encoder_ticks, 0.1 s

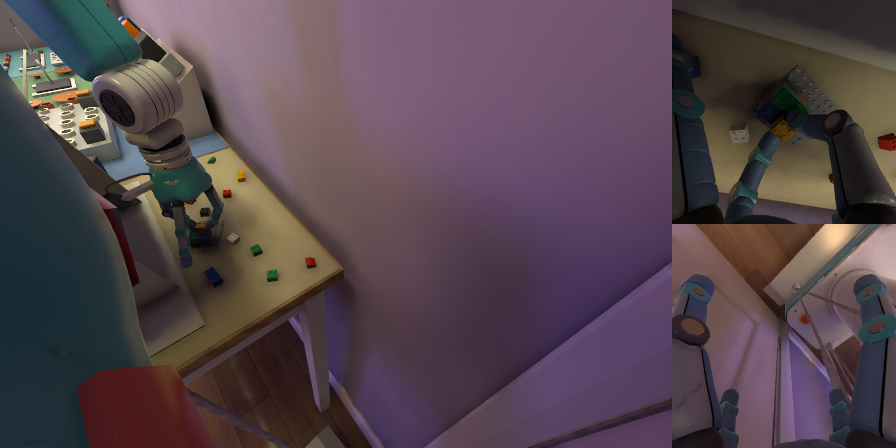R joints 12 39 -86 97 -164 60 172, 122 -222 671, -1 0 -100, 0 100 0, 126, tips 0 -73 123, 72 0 123, 0 72 123, -72 0 123. L joints 44 88 -109 116 48 -32 25, 201 475 838, 0 0 -100, -81 59 0, 12, tips 0 12 123, 89 0 115, 0 -13 123, -83 0 118. Torso joints 591. Base. Head 47 45. Camera 131 59 1188, 48 52 -71, 73 -68 0
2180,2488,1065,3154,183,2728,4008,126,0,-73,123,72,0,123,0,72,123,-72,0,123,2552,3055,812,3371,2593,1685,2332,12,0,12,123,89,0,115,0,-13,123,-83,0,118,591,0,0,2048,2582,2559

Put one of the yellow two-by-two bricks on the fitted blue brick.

2180,2488,1065,3154,183,2729,4008,126,0,-73,123,72,0,123,0,72,123,-72,0,123,2552,3054,812,3371,2594,1685,2331,0,0,7,120,89,0,115,0,-5,119,-83,0,118,591,0,0,2048,2582,2559
